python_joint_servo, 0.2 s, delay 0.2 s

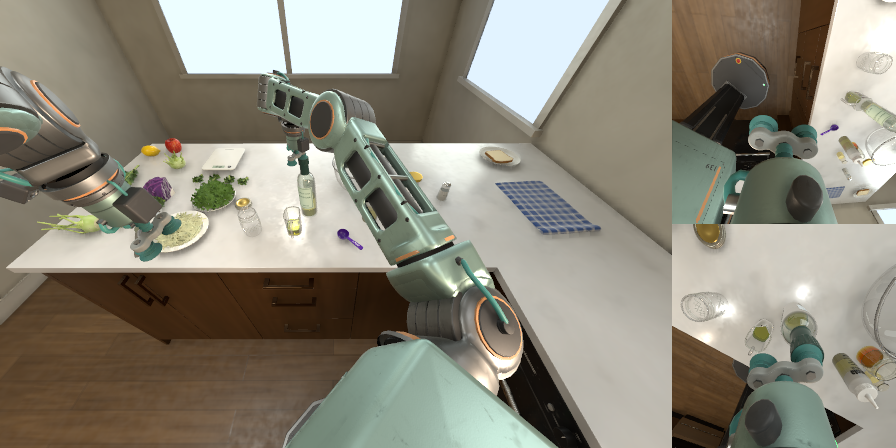R joints 118 18 18 39 65 -64 105, 671 -442 1157, 3 1 -100, 8 -100 -1, 0. L joints 144 4 66 89 57 -57 38, 461 -26 1291, -4 -15 -99, 55 -83 11, 40. Torso joints 761. Camera 106 -56 1563, 49 -49 -72, -71 -71 0
right.servo_j([2.057, 0.322, 0.316, 0.684, 1.132, -1.113, 1.831])
right.gripper.move(0.000)
left.servo_j([2.515, 0.072, 1.147, 1.559, 0.994, -0.986, 0.655])
left.gripper.move(0.040)
torso.move(0.761)

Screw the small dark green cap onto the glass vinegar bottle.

right.servo_j([2.035, 0.319, 0.296, 0.652, 1.112, -1.155, 1.840])
right.gripper.move(0.040)
left.servo_j([2.512, 0.068, 1.143, 1.553, 0.993, -0.988, 0.652])
